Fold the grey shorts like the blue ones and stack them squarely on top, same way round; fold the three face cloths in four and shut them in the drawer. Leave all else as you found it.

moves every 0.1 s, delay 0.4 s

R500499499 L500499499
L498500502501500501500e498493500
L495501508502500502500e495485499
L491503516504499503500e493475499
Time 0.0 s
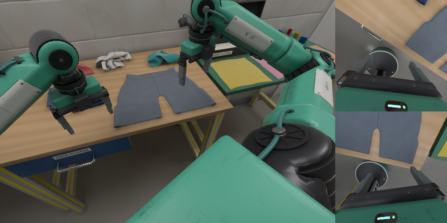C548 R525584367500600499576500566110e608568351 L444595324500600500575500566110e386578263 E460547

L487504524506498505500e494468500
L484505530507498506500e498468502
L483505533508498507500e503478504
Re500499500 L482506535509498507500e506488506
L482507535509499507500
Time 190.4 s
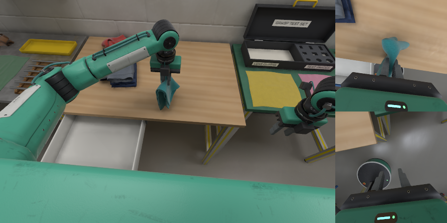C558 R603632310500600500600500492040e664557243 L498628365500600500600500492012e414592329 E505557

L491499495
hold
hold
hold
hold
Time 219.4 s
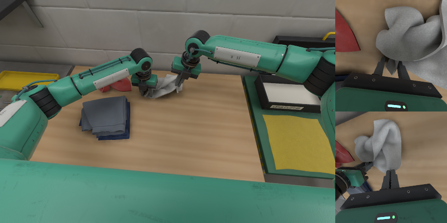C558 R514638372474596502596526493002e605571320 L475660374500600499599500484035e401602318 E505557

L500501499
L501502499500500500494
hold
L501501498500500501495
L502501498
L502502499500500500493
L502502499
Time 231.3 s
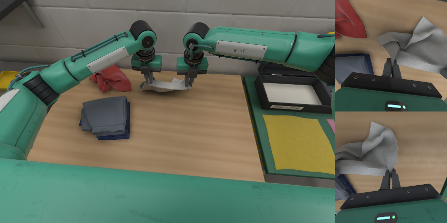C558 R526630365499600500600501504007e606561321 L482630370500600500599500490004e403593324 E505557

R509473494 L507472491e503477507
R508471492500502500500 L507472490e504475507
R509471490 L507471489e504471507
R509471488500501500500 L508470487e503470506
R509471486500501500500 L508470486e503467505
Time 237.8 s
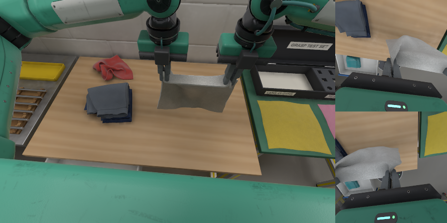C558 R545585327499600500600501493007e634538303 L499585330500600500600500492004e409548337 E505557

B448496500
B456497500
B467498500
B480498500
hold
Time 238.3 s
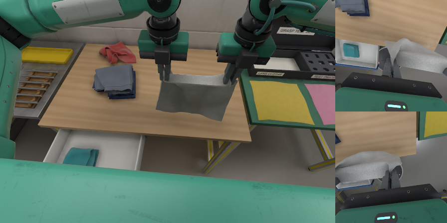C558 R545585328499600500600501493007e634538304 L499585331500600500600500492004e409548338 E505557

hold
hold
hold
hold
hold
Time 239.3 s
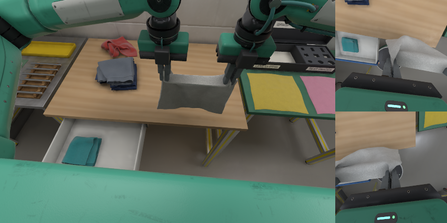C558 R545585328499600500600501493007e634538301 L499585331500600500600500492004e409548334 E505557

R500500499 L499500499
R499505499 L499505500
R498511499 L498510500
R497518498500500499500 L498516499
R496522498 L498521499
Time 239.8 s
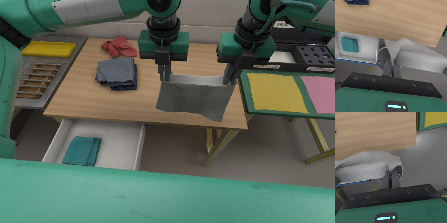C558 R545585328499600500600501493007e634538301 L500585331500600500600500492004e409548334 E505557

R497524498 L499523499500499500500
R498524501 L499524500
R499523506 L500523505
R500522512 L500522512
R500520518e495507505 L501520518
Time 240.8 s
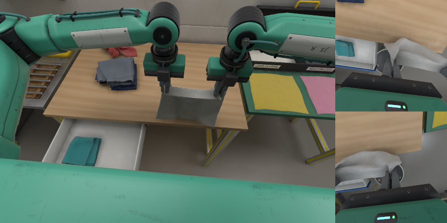C558 R544606333500600499600500493007e632548304 L500605337500600500600500493004e408559334 E505557

R501513524 L502513524
R502512524 L502513524
R502512524 L502512524
R502511524 L502511524
R501511525 L502512524
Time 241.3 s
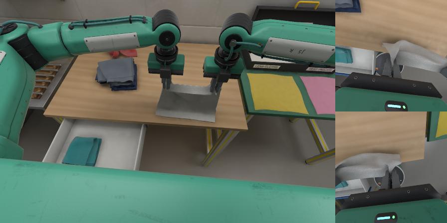C558 R545615346500600499600500493007e629553306 L500614349500600500600500493004e409564334 E505557

R501512524 L502512524e511503503
R501512524 L502512524e511502503
R501511524 L501511523
R501511524 L501512523
R501512524 L502512524
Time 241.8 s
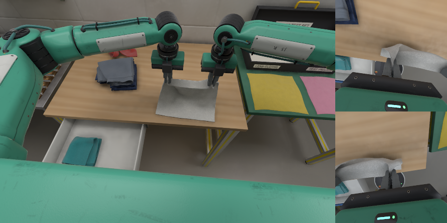C558 R546622359500600499600500493007e625557310 L502621362500600500600500493004e413567335 E505557

R501512524 L502512524
R502511524 L502511524
R501511524e484505509 L502511523
R501511524e482505510 L501511524
R501510523 L501511522
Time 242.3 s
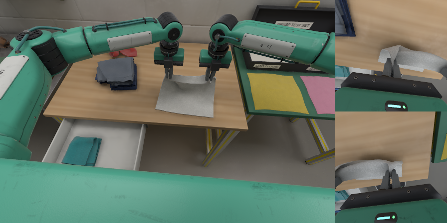C558 R547629372500600499600500493007e619560314 L503628376500600500600500493004e418569336 E505557

R501509520 L501509520
R501506515 L502506515
R501504510 L501504510
L500501504
R500500500
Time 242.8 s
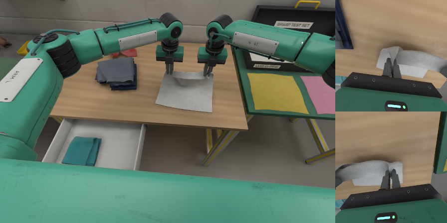C558 R548635385500600499600500493007e611563318 L503634388500600500600500493004e425572337 E505557

hold
hold
hold
hold
hold
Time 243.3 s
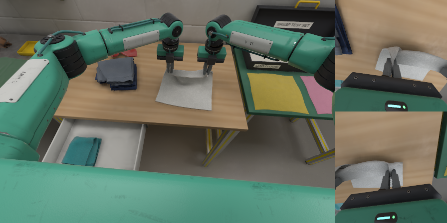C558 R549637389500600500600500493007e608565319 L504636392500600500600500493004e429573337 E505557

R499498499
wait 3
R500503498500501500500 L501503501500501500500
R501507498500502500500 L501508503
R502512498500503500500 L502512504500502501500
R502514499501504500500 L502514503500504501500
R500513496501504500500 L501512500500504500500
R499510492500504500500 L499509496501503500500e502502500
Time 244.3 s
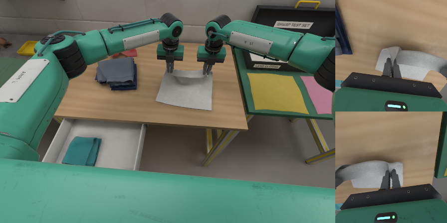C558 R548637389500600500600500492007e608565319 L504637393500600500600500492004e430573337 E505557

R497507485500503500500 L497506489501503500500
R496505479500503500500 L496505484500503500500
R496504476500503500500 L496505481500503500500
R495505477500503500500 L496505480
R496506478 L496505481499502500500
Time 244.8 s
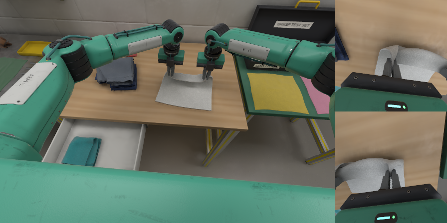C558 R549644387500600500599500486006e608568318 L505643394499600500599501486004e432576336 E505557

R496506479 L496506482
R496506480500501500500 L496506482
R496506480 L496506481500501500500
R496506480 L496506481
R496507481 L496507481
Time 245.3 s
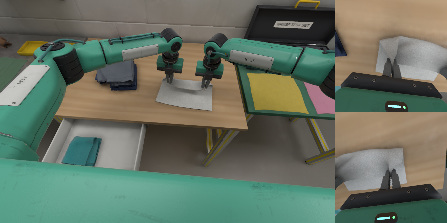C558 R547648376500600500598500481006e614570316 L503647385499600500598501482004e425578336 E505557

R496508481 L496508481e491503497
R497508481 L495508482
R497508482 L496508483
R497508484 L497508484
R498506488 L497506487
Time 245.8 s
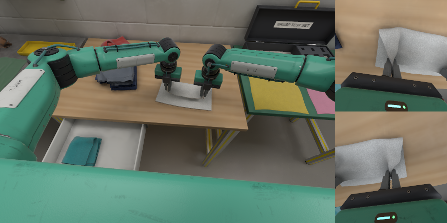C558 R545652367500600500598500481006e617572313 L501651375499600500598501481004e420580334 E505557

R499504491500501500500 L498504491
L499502495
hold
hold
R499499499
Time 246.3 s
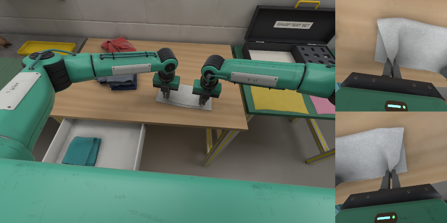C558 R544656358500600500598500481006e619574312 L499655367499600500598501481004e416582332 E505557

hold
hold
R500499499 L499498499
hold
L499499499
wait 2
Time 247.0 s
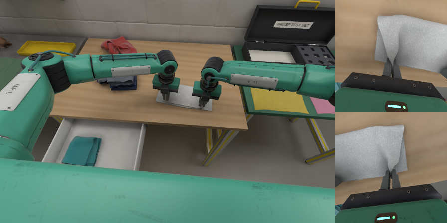C558 R543657357500600500598500480006e620574311 L499656366499600499598501481004e415583332 E505557

R500500499500500500504 L500501499501501499514
R501502499500499501525 L499502498501501499527
R506501498 L493502499
R511500497500500500509 L488500501500500500509
R513499496 L484499502
R514498495e508496495 L483498502
R514497496 L483497503
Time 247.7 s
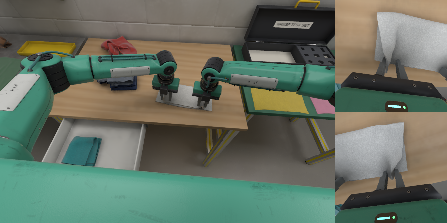C558 R544657357500600500598500480031e620575311 L499656366500600500598500480031e414583332 E505557

R512495497 L485495503
R510493498 L488492503
R508489499 L492489503
R507486500 L495486503e498490502
R508484501 L497485503500500500506
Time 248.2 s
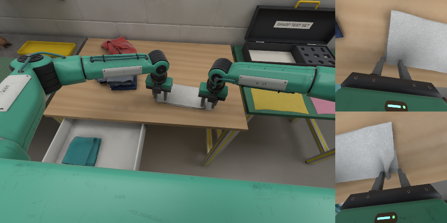C558 R550657356500600500598500481040e625573308 L491656367500600500598500480040e408583330 E505557

R508485502 L499486503
R508486503 L500488504
R508487504 L501490506
R509487505 L502491506
R509488506 L504491507
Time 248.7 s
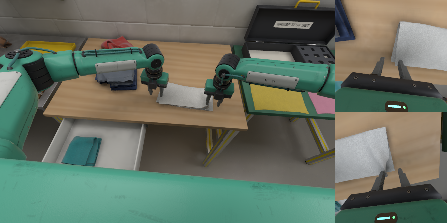C558 R555652356500600500598500480040e629570305 L487651369500600500598500480040e405579330 E505557

R509489507 L505491508500500500505
R509490508 L506492508
R509491508 L506494507
R507493506 L505496505
R505495504 L504497504
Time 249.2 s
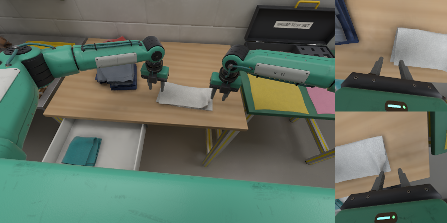C558 R560645359499600500598500480040e632567304 L488646373500600500598500480046e406576331 E505557

R502497502
hold
hold
hold
R496499496
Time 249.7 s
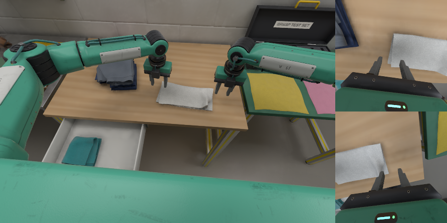C558 R564641363499600500598500480040e633565303 L491643377500600500598500480051e410575332 E505557

R492500494500500500504
R487501491
R484502490
R482503489
R482505489
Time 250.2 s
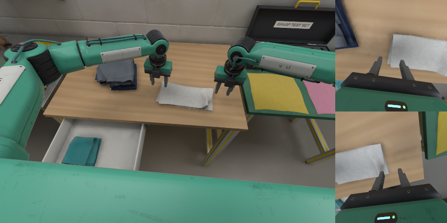C558 R563641362499600500598500480040e632565303 L491643377500600500598500480051e410575332 E505557

R484507490
R486508491500500499500
R487509493
R488510495
R491511497
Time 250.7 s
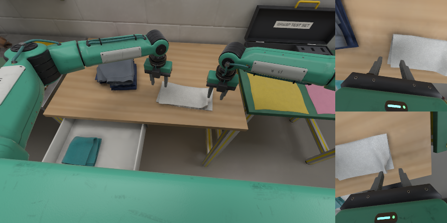C558 R555643357500600500598500480044e630566305 L491643377500600500598500480051e410575332 E505557

R492512499
R494515500e492506505
R496517499
R498516499
R499515499
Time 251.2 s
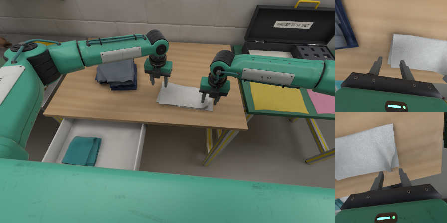C558 R549649355501600500598499480044e626569308 L491643377500600500598500480051e410575332 E505557

R500511500
R500508499
hold
hold
hold
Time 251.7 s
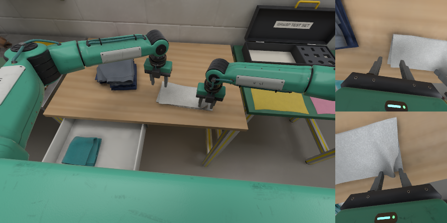C558 R548658355501600500598499480044e623573309 L491643377500600500598500480051e410575332 E505557

R500499500500500500494
R499499500500500500482
hold
R498499499501500500490
R498499499501500500490
R498500499500500501492
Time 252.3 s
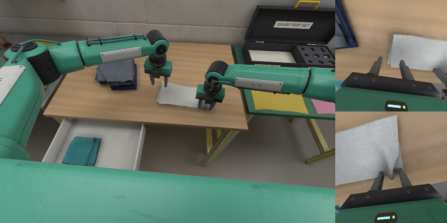C558 R548659355501600500598499480039e623574309 L491643377500600500598500480051e410575332 E505557

hold
R499499499500500500500
hold
hold
hold
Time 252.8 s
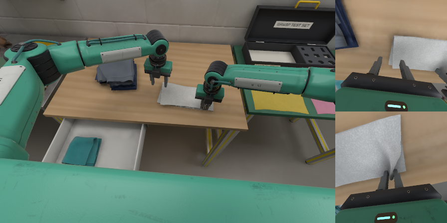C558 R547659355500600500598500481016e622575310 L491643377500600500598500480051e410575332 E505557

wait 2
R500497499
R500494499
R500491499
R500489499
R500487499
